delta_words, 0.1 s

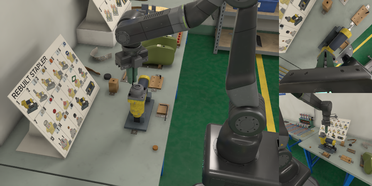R -23 676 930, 0 100 0, 84 0 54, 7. Base. Camera 1673, 0 62 78, 100 -1 0

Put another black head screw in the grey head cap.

R down 6 close 7
